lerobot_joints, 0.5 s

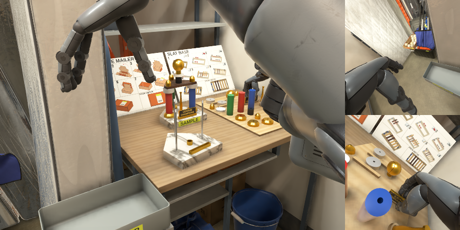R joints 29 41 11 66 34 -68 -4, 640 -575 47, 0 0 -100, 98 -22 0, 22, tips 17 27 124, 25 66 124, 6 66 125, -14 66 121. L joints 100 147 -60 124 -84 100 -132, 291 441 408, 0 -1 -100, -64 -77 1, 96, tips 17 13 122, 29 -106 123, 6 -107 125, -18 -107 121. Torso joints 605. Base. Camera -77 650 509, 68 -62 -38, -68 -73 -3
{"right_j1.pos": 28.7, "right_j2.pos": 40.9, "right_j3.pos": 11.4, "right_j4.pos": 66.0, "right_j5.pos": 33.6, "right_j6.pos": -67.7, "right_j7.pos": -3.5, "right_grip.pos": 23, "right_thumb_x.pos": 16.5, "right_thumb_y.pos": 27.4, "right_thumb_z.pos": 123.7, "right_index_x.pos": 25.2, "right_index_y.pos": 65.7, "right_index_z.pos": 124.4, "right_middle_x.pos": 5.6, "right_middle_y.pos": 66.0, "right_middle_z.pos": 124.6, "right_ring_x.pos": -14.3, "right_ring_y.pos": 66.4, "right_ring_z.pos": 121.2, "left_j1.pos": 99.6, "left_j2.pos": 146.8, "left_j3.pos": -60.4, "left_j4.pos": 123.7, "left_j5.pos": -83.5, "left_j6.pos": 100.0, "left_j7.pos": -132.4, "left_grip.pos": 100, "left_thumb_x.pos": 16.9, "left_thumb_y.pos": 12.7, "left_thumb_z.pos": 122.0, "left_index_x.pos": 29.1, "left_index_y.pos": -106.0, "left_index_z.pos": 123.5, "left_middle_x.pos": 5.6, "left_middle_y.pos": -106.9, "left_middle_z.pos": 124.6, "left_ring_x.pos": -18.0, "left_ring_y.pos": -107.0, "left_ring_z.pos": 121.0, "t1.pos": 605.1, "forward.pos": 0.0, "left.pos": 0.0, "turn_left.pos": 0.0}

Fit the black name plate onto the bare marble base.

{"right_j1.pos": 28.7, "right_j2.pos": 40.9, "right_j3.pos": 11.4, "right_j4.pos": 66.1, "right_j5.pos": 33.6, "right_j6.pos": -67.8, "right_j7.pos": -3.5, "right_grip.pos": 6, "right_thumb_x.pos": 16.6, "right_thumb_y.pos": 37.0, "right_thumb_z.pos": 123.7, "right_index_x.pos": 24.9, "right_index_y.pos": 58.5, "right_index_z.pos": 124.4, "right_middle_x.pos": 5.6, "right_middle_y.pos": 56.9, "right_middle_z.pos": 124.7, "right_ring_x.pos": -12.9, "right_ring_y.pos": 55.5, "right_ring_z.pos": 121.3, "left_j1.pos": 99.6, "left_j2.pos": 146.9, "left_j3.pos": -60.4, "left_j4.pos": 123.7, "left_j5.pos": -83.5, "left_j6.pos": 100.0, "left_j7.pos": -132.4, "left_grip.pos": 100, "left_thumb_x.pos": 16.8, "left_thumb_y.pos": 12.6, "left_thumb_z.pos": 122.0, "left_index_x.pos": 29.1, "left_index_y.pos": -106.0, "left_index_z.pos": 123.5, "left_middle_x.pos": 5.6, "left_middle_y.pos": -106.9, "left_middle_z.pos": 124.6, "left_ring_x.pos": -18.0, "left_ring_y.pos": -107.0, "left_ring_z.pos": 121.0, "t1.pos": 605.1, "forward.pos": 0.0, "left.pos": 0.0, "turn_left.pos": 0.0}
